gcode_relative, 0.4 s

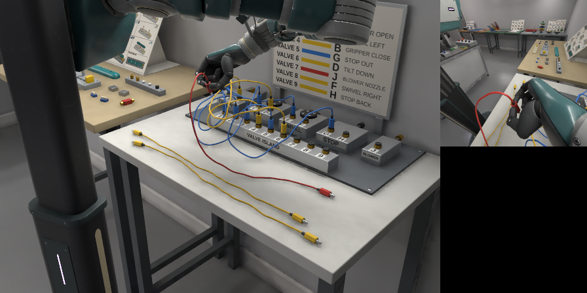R 292 -139 201, -60 15 -78, 24 97 0, 1, tips 17 35 106, 18 58 107, 6 45 62, -10 43 56, -22 42 50. Base. Camera -656 -643 600, 79 39 -46, 43 -90 -2

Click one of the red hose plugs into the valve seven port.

G91 G1 X35.0 Y-57.6 Z-2.9 A3.0 B10.4 C-21.3 S0.0
